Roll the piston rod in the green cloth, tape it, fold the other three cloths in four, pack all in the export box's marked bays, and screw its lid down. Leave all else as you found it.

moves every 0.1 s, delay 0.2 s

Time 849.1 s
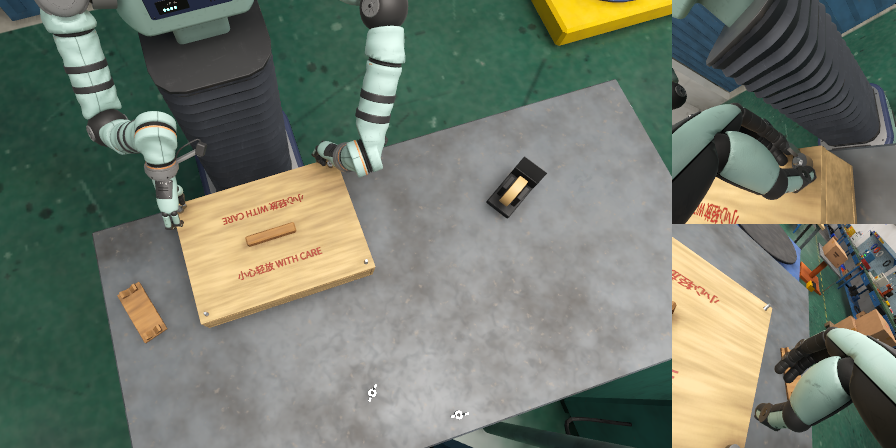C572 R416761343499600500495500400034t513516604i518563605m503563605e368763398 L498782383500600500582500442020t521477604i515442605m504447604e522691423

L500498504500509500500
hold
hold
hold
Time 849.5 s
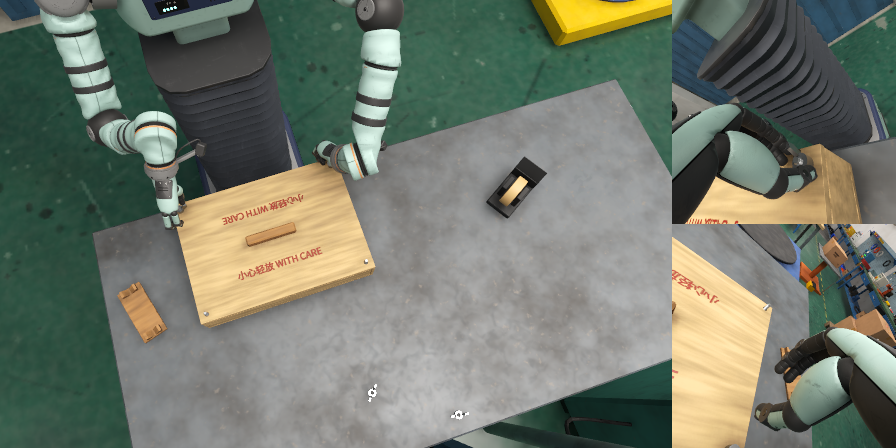C572 R416761343499600500495500400034t513516604i518563605m503563605e368763398 L498782383500600500576500435020t522477604i515442605m504447604e521691421

L500499504500503500500e506510504
Le515522510
L501499504e518528514
Lt490498500i502503500e514528512
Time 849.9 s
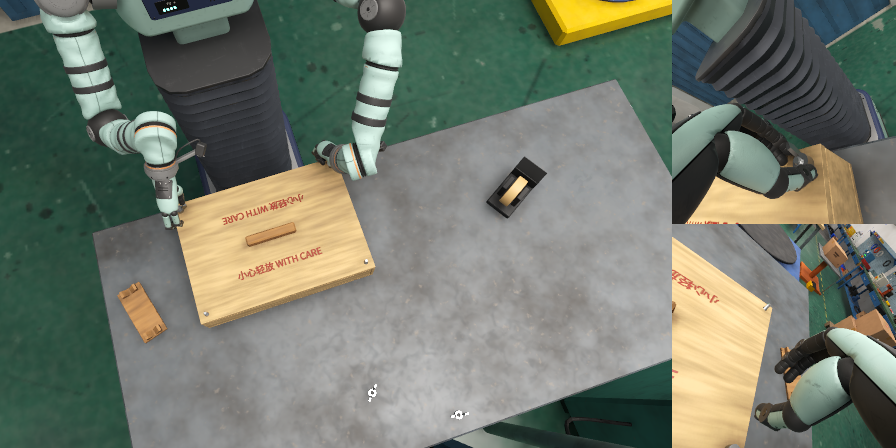C572 R416761343499600500495500400034t513516604i518563605m503563605e368763398 L498782383500600500575500434017t523474604i515443605m504447604e524695424

Lt491499500i502502500m500499500e512529513
Lt491500500e509529512
Lt491501500m500498501e506530511
Li503501500e503531509
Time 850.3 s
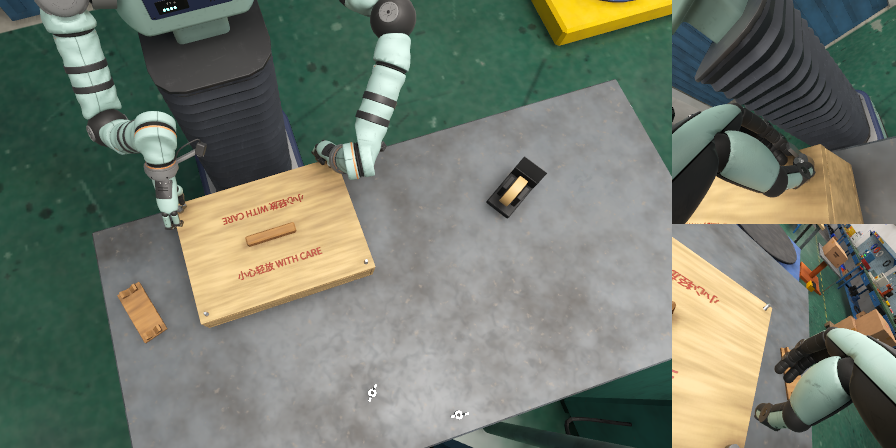C572 R416761343499600500495500400034t513516604i518563605m503563605e368763398 L498782383501600500575500434017t522474604i515443605m504446604e530707429

Lt491502501e501531509
Le498532508
L502499503499498501500t493503501i502501500m500499500e498527507
L502499503499492501500t493506501i502498500m500497500e501517509
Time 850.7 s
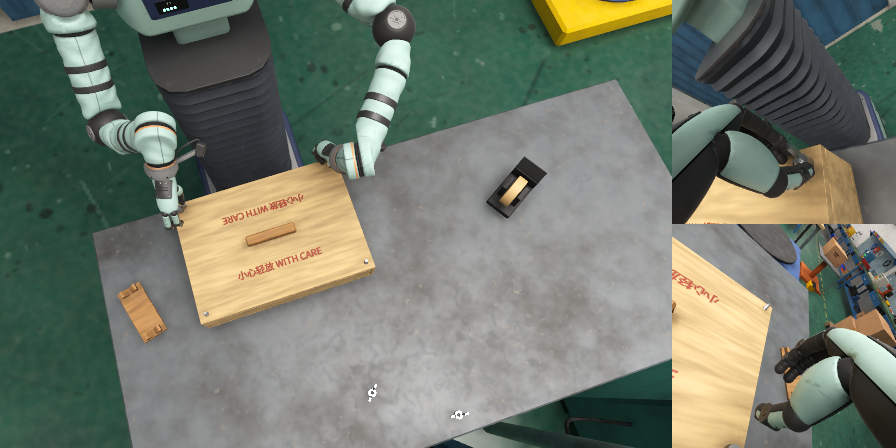C572 R416761343499600500495500400034t513516604i518563605m503563605e368763398 L498782383501600500575500434017t522474604i515443605m504445605e531721434

L502499503500487500500t492510501i502496500m500494500
L502499503500485500500t492510500i502495500m500493500
L501498503500485500500t493509500i502495500
L499498502500485500500t494506499i503495500
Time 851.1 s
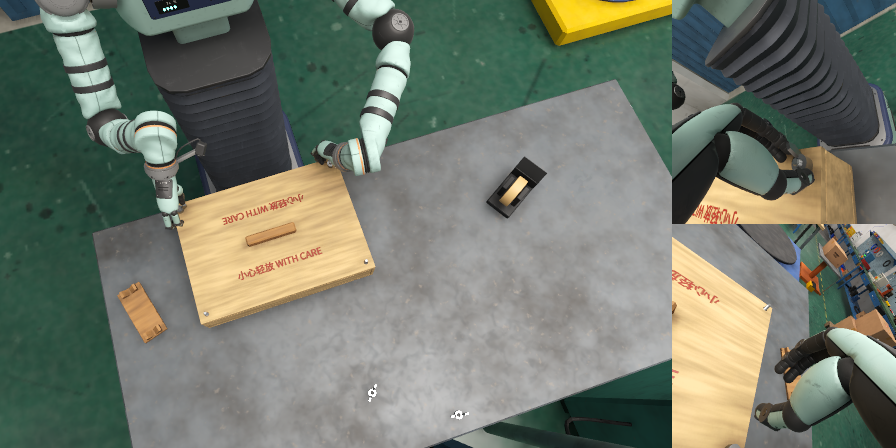C572 R416761344499600500495500400034t513516604i518563605m503563605e368763397 L498782384501600500586500449028t516481605i515441605m503440605e533727439

L499497502500485501500t497503500i502496500
L499494502499487501500t500501500i502497500
L499490501499489500500t501499500i501500500
L499486500500490500500i500501500
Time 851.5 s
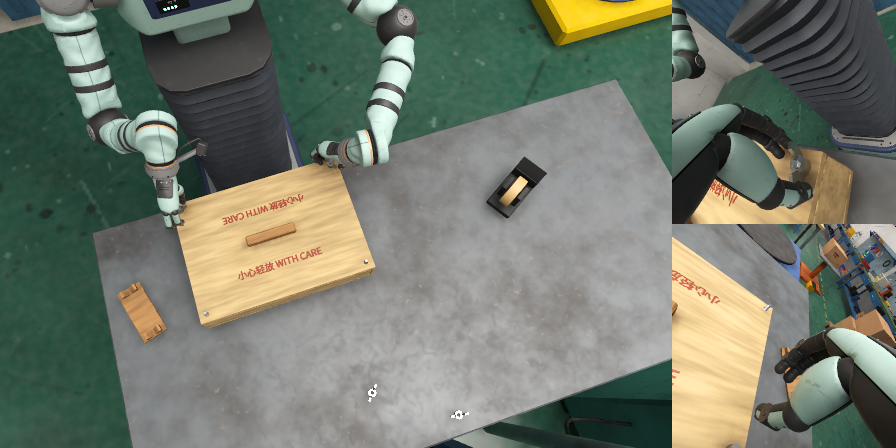C572 R416761344499600500495500400034t513516604i518563605m503563605e368763397 L499780384500600500596500471038t511486604i518435605m503437605e535730444

L499483500500489500500i499502500
L499482500500486500500t501499500
L500483501500485500500
L502487501500487500500
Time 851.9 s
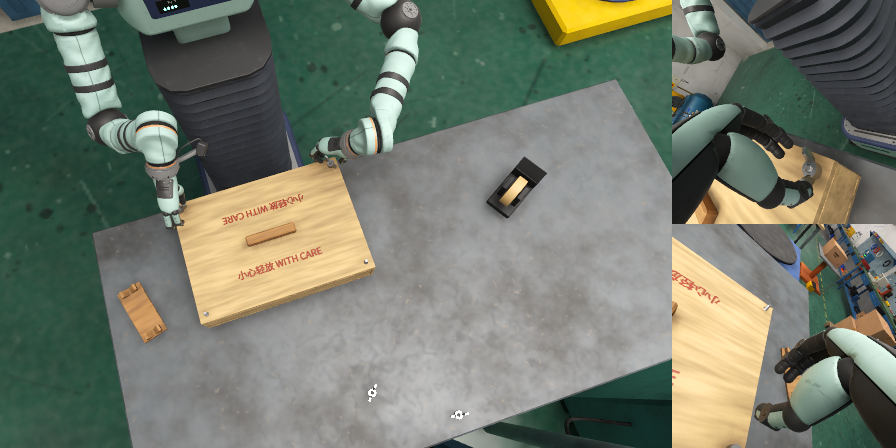C572 R416761344499600500495500400034t513516604i518563605m503563605e367763397 L499775384501600500599499487036t512485604i518437605m503437605e537729448

L505491501500488501500
L508490500500486501500
L509488500500483500500
L509486501500482500500
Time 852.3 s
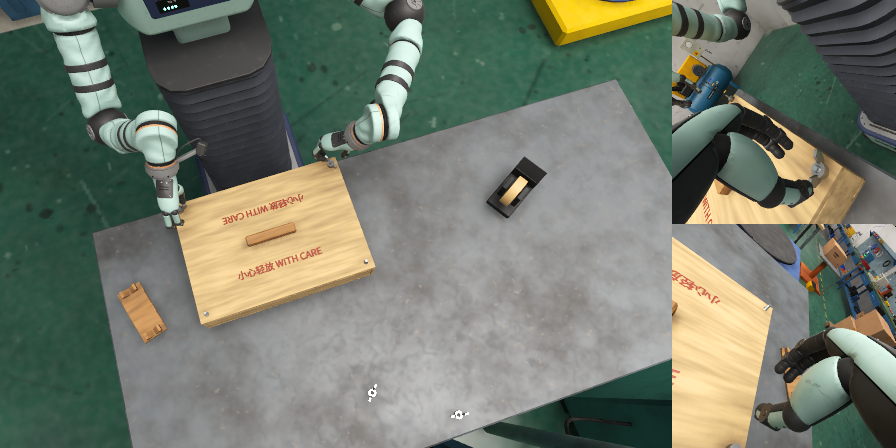C572 R416761344499600500495500400034t513516604i518563605m503563605e367763397 L501770384500600500600500508035t513485604i517437605m503437605e540730453

L510486501500482500500
R499498501 L510487501500482500500e504503513
L510487501500481500500e503504513
L509487500500481500500
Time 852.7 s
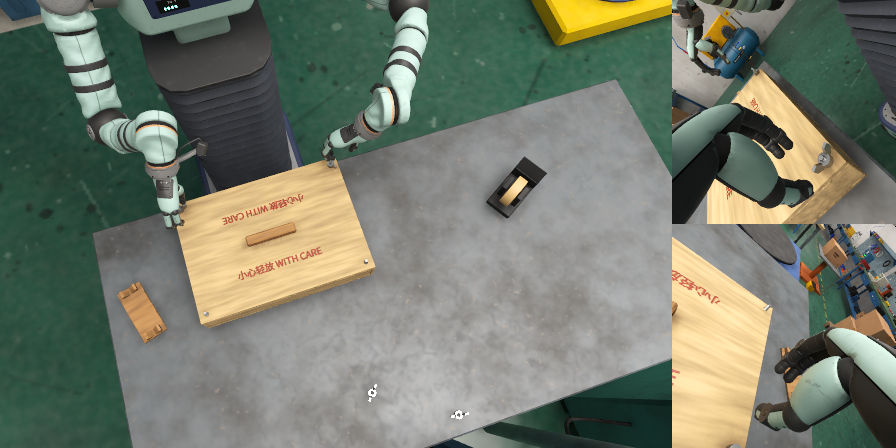C572 R416761344499600500495500400034t513516604i518563605m503563605e368763397 L506765384500600500594500535035t513485604i517437605m503437605e542730460

L509487500500482500500
L510488500500482499500
L510488500500482499500
L510488500499482500500
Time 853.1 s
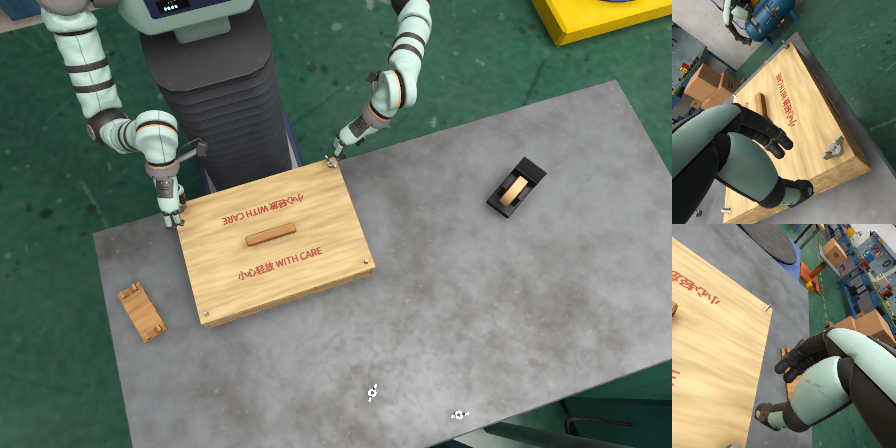C572 R416761344499600500495500400034t513516604i518563605m503563605e368763397 L511760384500600500580500560035t513485604i517437605m503437605e544730465

L511489499500482500500
L511490498500482500500
L511491498500482500500
L512491498500482500500
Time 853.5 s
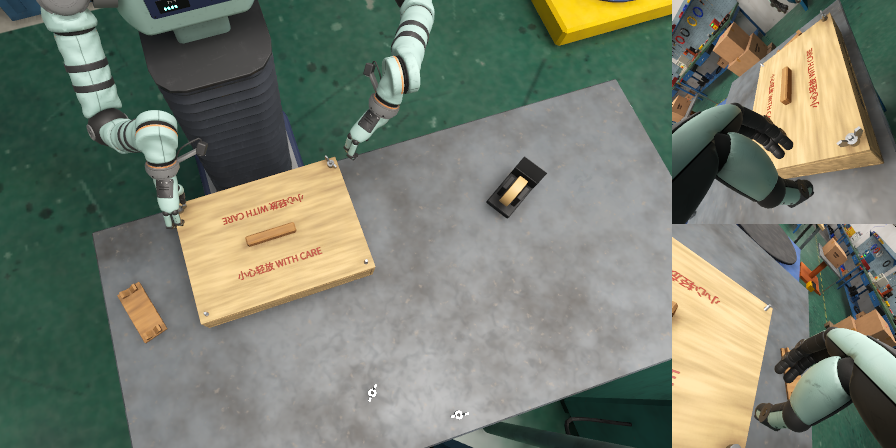C572 R416761344499600500495500400034t513516604i518563605m503563605e368763397 L516755383500600500560500580035t513485604i517437605m503437605e545729469

L513491498500482500500
L512492498500482499500
L512493498500482499500
L512492497500481500500
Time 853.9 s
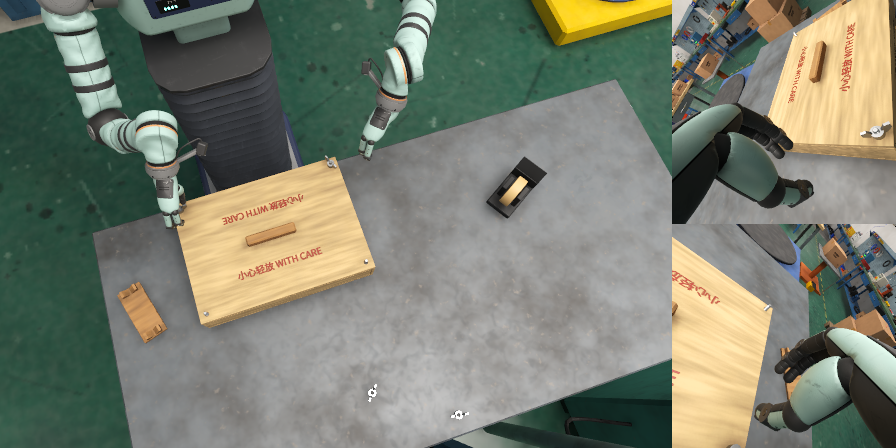C572 R416761344499600500495500400034t513516604i518563605m503563605e368763397 L522752382500600501536500593035t513485604i517437605m503437605e545728471

L512492497500481500500
L512492497499482499500
L513492497499482499500
L513492497500482500500e496510493
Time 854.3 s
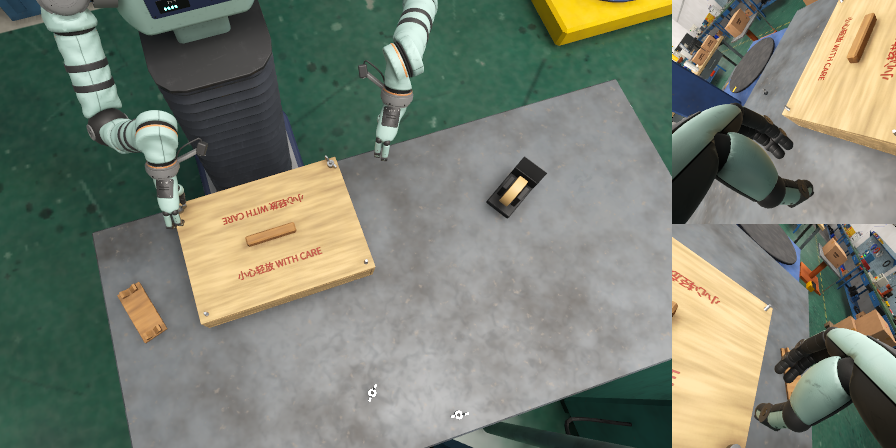C572 R416761344499600500495500400034t513516604i518563605m503563605e368763397 L529749380500600500504500600035t513485604i517437605m503437605e546727472

L512492497500482500500e490522487
L512493497500482500500e488524485
L511493498500484499500e489517486
L508495499500489499500e493509490
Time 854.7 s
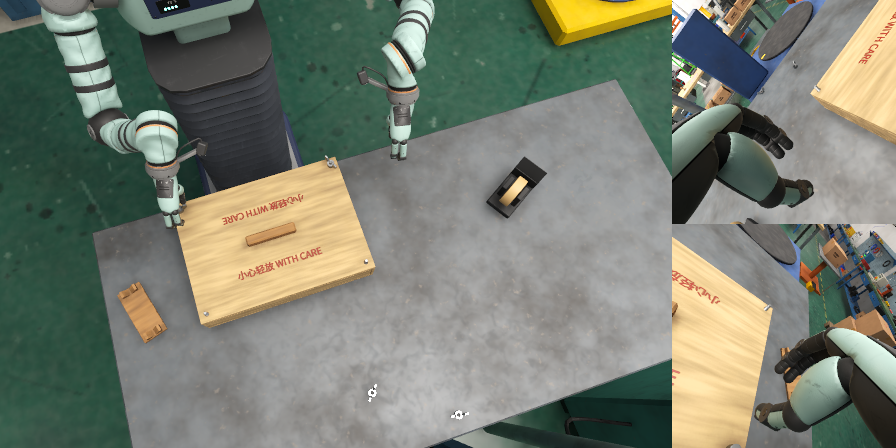C572 R416761344499600500495500400034t513516604i518563605m503563605e368763397 L535747379499600500480500598035t513485604i517437605m503437605e543733468

L504496500500494500500e497503494
Le499501496
hold
hold
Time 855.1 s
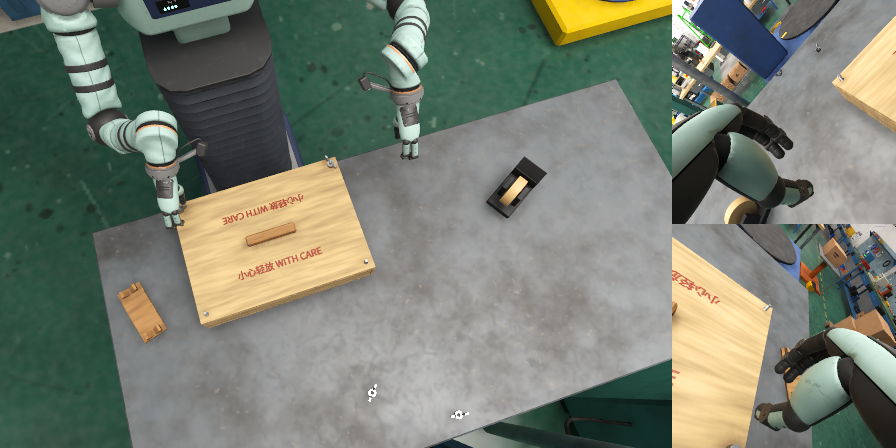C572 R416761344499600500495500400034t513516604i518563605m503563605e368763397 L537746378499600500469500595035t513485604i517437605m503437605e541736465

hold
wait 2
L498499501501502500500
L497500501501504500500
L495501501501507500500e501497500
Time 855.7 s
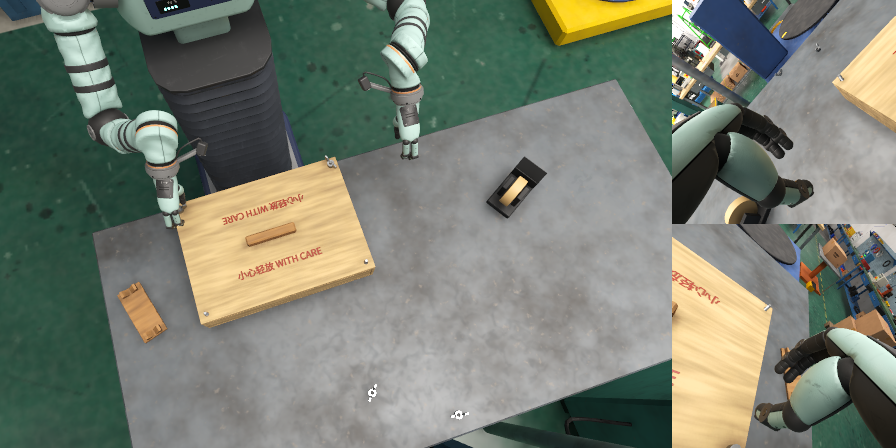C572 R416761344499600500495500400034t513516604i518563605m503563605e368763397 L537746378499600501470499596035t513485604i517437605m503437605e541735465

L493502501502510501500e503495502
L491503502502512502500e503494502
L490504502501514502500e504494504
L488504502501516503500e504492504
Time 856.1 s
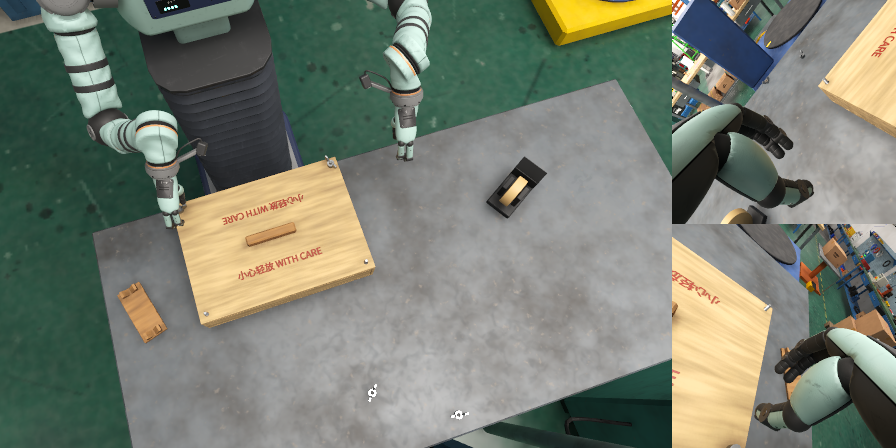C572 R416761344499600500495500400034t513516604i518563605m503563605e368763397 L535748378498600503484496599035t513485604i517437605m503437605e542734466

L487504503500518505500e505491505
L487503504499519506500e505490506
L487502504498519507500e505489506
L487498503495519509500e505487507
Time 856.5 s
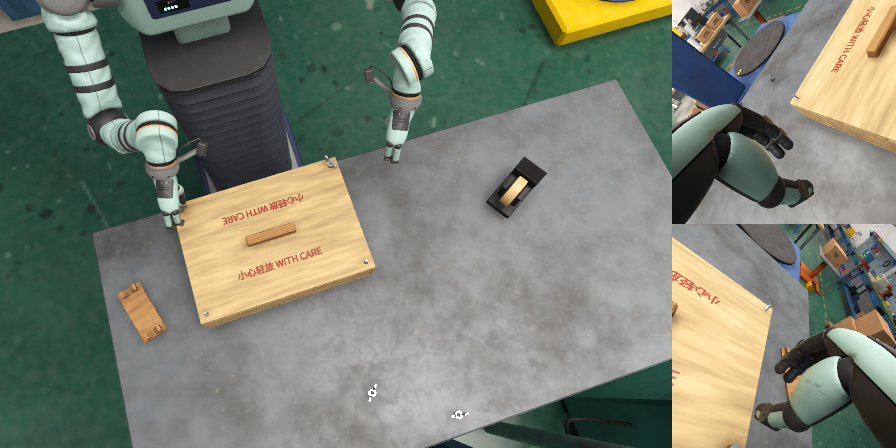C572 R416761344499600500495500400034t513516604i518563605m503563605e368763397 L530750379493600505511496599035t513485604i517437605m503437605e544730469

L488496503493517511500e505488508
L490494503492515512500e506486509
L494490501489512513500e506484509
L499486498487507514500e505483510
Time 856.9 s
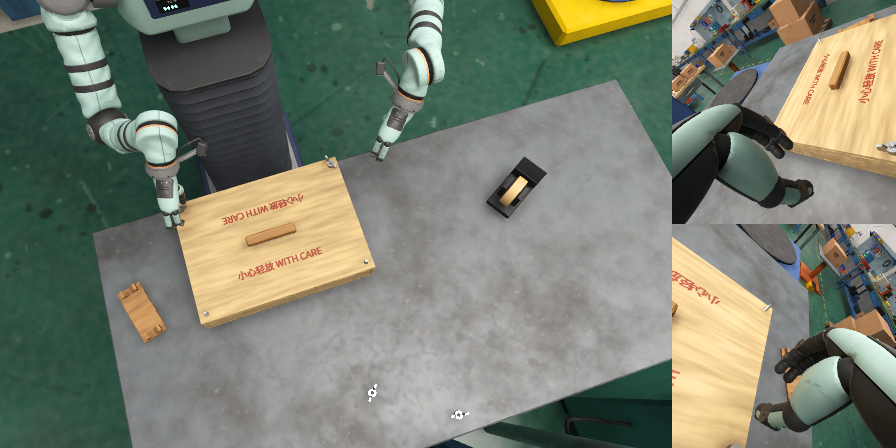C572 R416761344499600500495500400034t513516604i518563605m503563605e368763397 L524749380479598499536509593035t513485604i517437605m503437605e547724473

L505482495485502514500e504484510
L513479493484497513500e504483511
L524478492483492511500e504480511
L535477491483486509500e503481512
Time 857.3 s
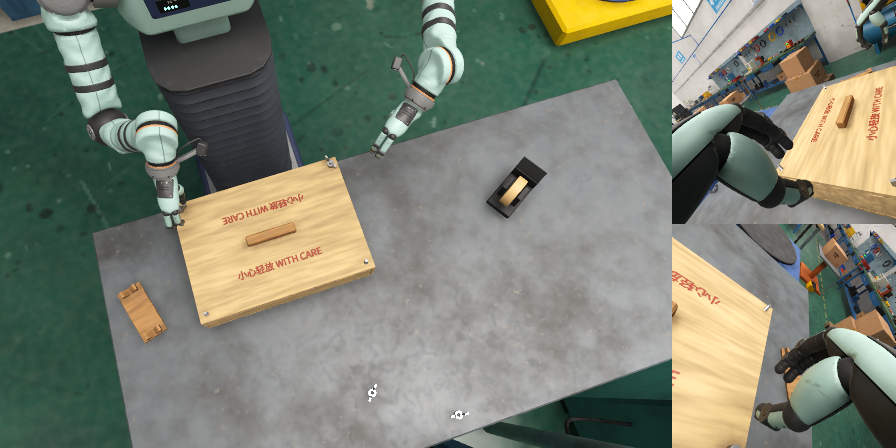C572 R416761344499600500495500400034t513516604i518563605m503563605e368763397 L527742377460589479536537586035t513485604i517437605m503437605e549716478

L546477491484480508500e502482512
L557479494486475505500e501482513
L567481499489471502500e500481514
L575485507492468500500e500480513
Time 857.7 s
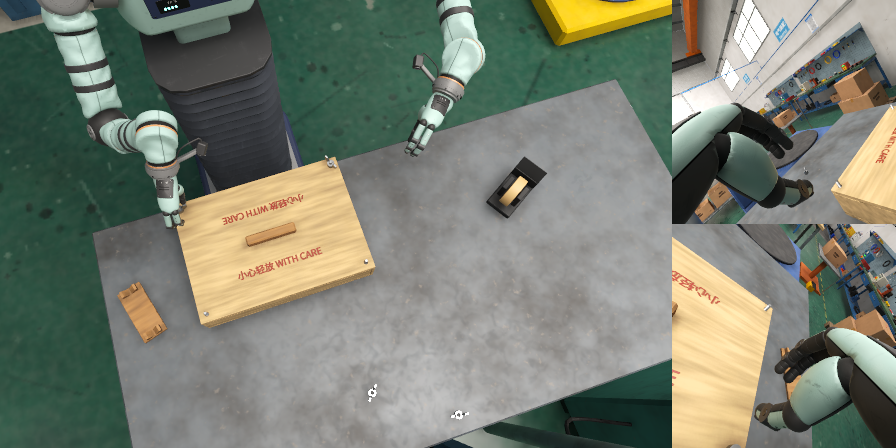C572 R416761344499600500495500400034t513516604i518563605m503563605e367763397 L548733372463576447508559580035t513485604i517437605m503437605e550707484

Re500500498 L582490517496465499500e499480513
L585493528500464498500e498481512
L584496539504463497500e497481513
L579499550508464498500e496480513
